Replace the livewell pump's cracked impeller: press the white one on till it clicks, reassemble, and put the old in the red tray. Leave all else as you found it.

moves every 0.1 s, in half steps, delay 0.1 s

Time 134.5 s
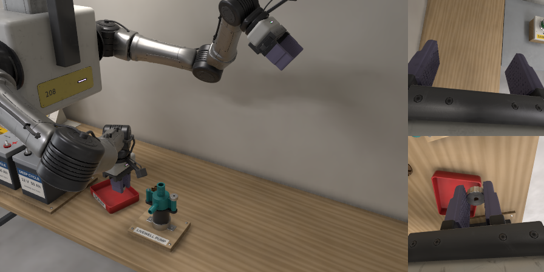C529 R443671462500600500452500412022e439595387 L556558447573557463455500411094e509586524

R568450492500394500500
R566464493500394500500
R559482492500396500500e512448516
R546502494501398499500
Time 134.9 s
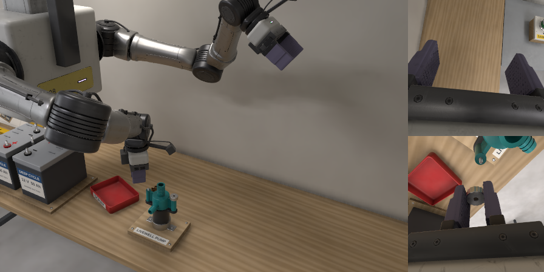C529 R458660460500600500539500408022e444577389 L556558447573557463455500411094e509586524

R531520496501400499500
R515528498500420500500
R506524500500454500500
R501516499500480500500
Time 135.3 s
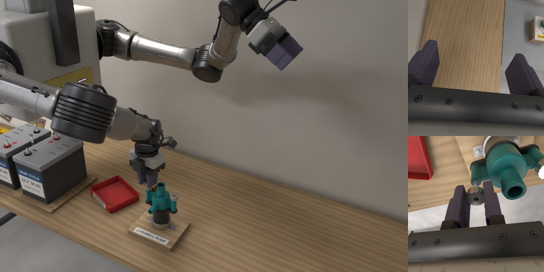C529 R464664460500600500587500450022e446574393 L556558447573557463455500411094e509586524

hold
hold
hold
R500500503
R500502503
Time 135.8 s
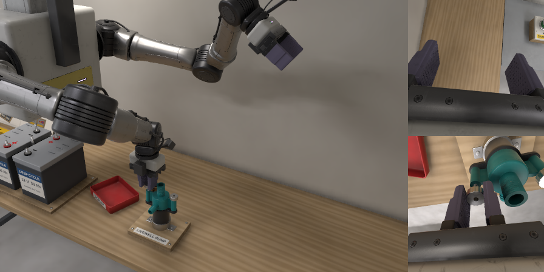C529 R464666460500600500589500455022e447575393 L556558447573557463455500411094e509586524

R501504501
R500506500
R500508500
R500508500500508500500
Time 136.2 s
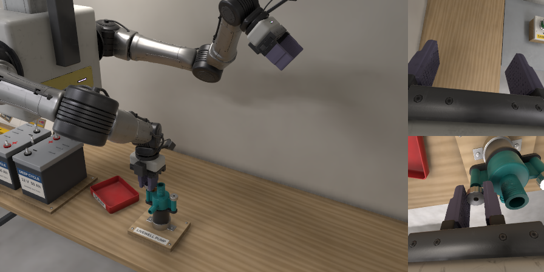C529 R465667460500600500589500454022e447575394 L556558447573557463455500411094e509586524

R500506500500546500500
R500506500500586500500
R500504500500604500500e493526490
R500504500500610500500
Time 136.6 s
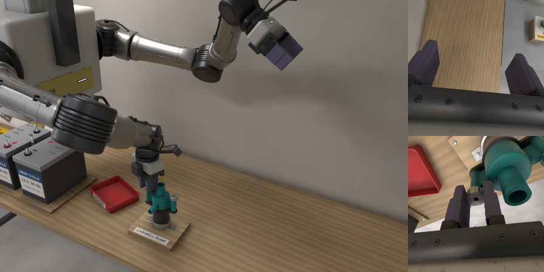C529 R465668460500600500561500421022e446579393 L556558447573557463455500411094e509586524

R501502499500610500500
R501502499500610500500e490526488
R501502499500610500500
R501502499500610500500
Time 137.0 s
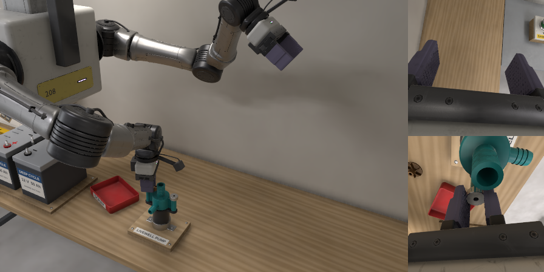C529 R465668460500600500482500402022e444585390 L556558447573557463455500411094e509586524

R501502499500610500500
R501502499500610500500e488528492
R501502499500610500500
R501502499500610500500
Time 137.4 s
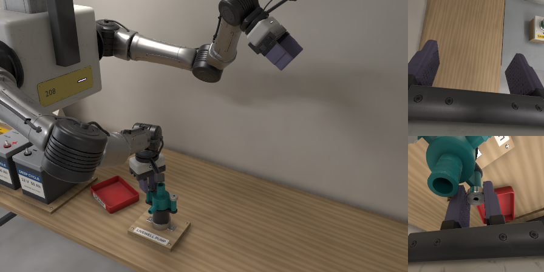C529 R464668460500600500415500447022e441591388 L556558447573557463455500411094e509586524

R501502499500610500500
R501502499501610501500e487530493
R501502499501610501500
R501502499500610500500
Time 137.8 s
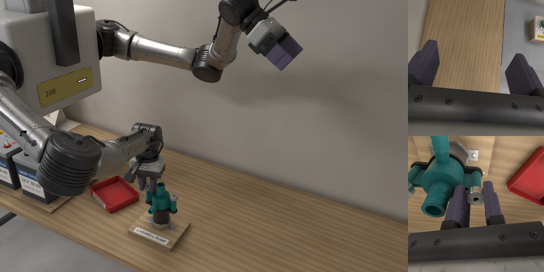C529 R464668460500600500404500527022e438598386 L556558447573557463455500411094e509586524

R500502500500610500500
R500502500500610500500
R500502500500610500500e483534498
R500502500500610500500
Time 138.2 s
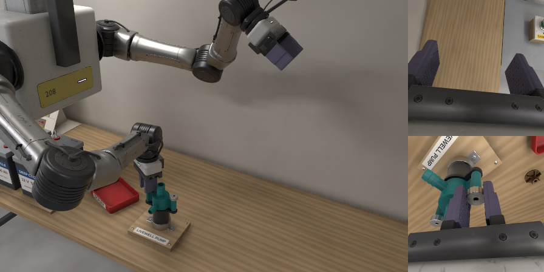C529 R464668460500600500447500585022e435606385 L556558447573557463455500411094e509586524

R500502500500610500500
R500502500500610500500e482536502
R500502500501610501500
R500502500501610501500
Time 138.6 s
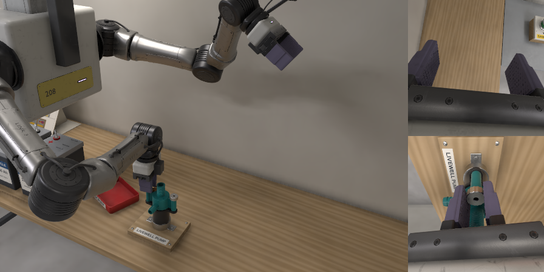C529 R464668460500600500537500593022e431614386 L556558447573557463455500411094e509586524

R500502500500610500500e479540508
R500502500500610500500
R500502500500610500500
R500502500500602500500e481536512
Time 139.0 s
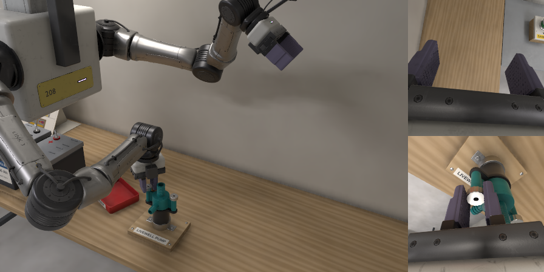C529 R464668460500600500590500544022e426623388 L556558447573557463455500411094e509586524

R500502500500564500500
hold
hold
hold
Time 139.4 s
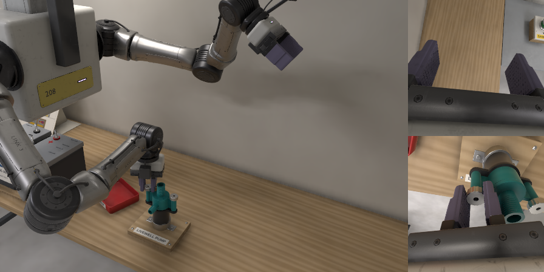C529 R464668460500600500600500496022e424628389 L556558447573557463455500411094e509586524

R500502500500500500510
R500502500500500500506
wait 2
R500500500500484500500
R500500500500458500500
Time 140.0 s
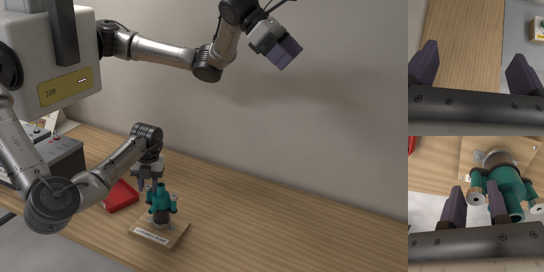C529 R464669460500600500600500496031e424628389 L556558447573557463455500411094e509586524

R500500500500432500500
R501500499500408500500e519462488
R501500499500394500500
R501498499500392500500
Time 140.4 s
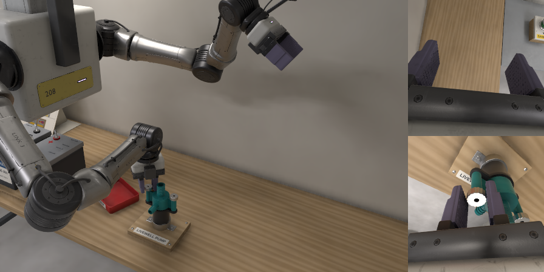C529 R464669460500600500590500543028e426623388 L556558447573557463455500411094e509586524

R499500501500390500500e521460492
R499500501500390500500
R500500500501390501500
R500500500501390501500e520460496
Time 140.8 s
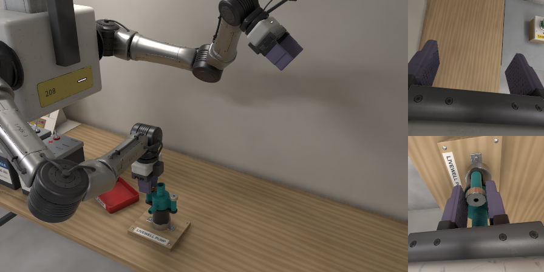C529 R464669460500600500538500592028e431614386 L556558447573557463455500411094e509586524

R500500500500390500500
R500498500500390500500
R500498500500390500500
R503498503500390500500e519462503
